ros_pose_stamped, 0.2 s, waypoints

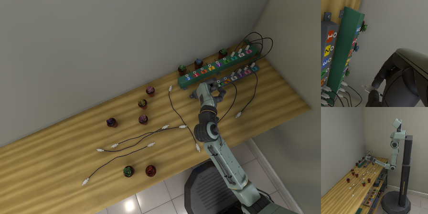R 578 -154 183, 19 -95 -25, 98 19 3, 0, tips 22 40 129, 25 64 132, 8 54 76, -14 52 68. Base. Camera 347 191 840, 38 -8 -92, -45 -88 -11
pose: {position: {x: 0.5779, y: -0.1536, z: 0.1833}, orientation: {x: 0.510, y: 0.603, z: -0.382, w: 0.480}}
gripper: {position: 0.0000}
thumb: {thumb_x: 0.0225, thumb_y: 0.0400, thumb_z: 0.1287}
index: {index_x: 0.0247, index_y: 0.0640, index_z: 0.1323}
middle: {middle_x: 0.0084, middle_y: 0.0537, middle_z: 0.0763}
ring: {ring_x: -0.0137, ring_y: 0.0519, ring_z: 0.0679}
base: {forward: 0.0000, left: 0.0000, turn_left: 0.000}

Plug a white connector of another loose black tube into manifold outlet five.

pose: {position: {x: 0.6024, y: -0.1981, z: 0.1622}, orientation: {x: 0.500, y: 0.627, z: -0.368, w: 0.470}}
thumb: {thumb_x: 0.0253, thumb_y: 0.0641, thumb_z: 0.1156}
index: {index_x: 0.0317, index_y: 0.0382, index_z: 0.1113}
middle: {middle_x: 0.0083, middle_y: 0.0537, middle_z: 0.0764}
ring: {ring_x: -0.0136, ring_y: 0.0520, ring_z: 0.0678}
base: {forward: 0.0001, left: 0.0000, turn_left: 0.000}
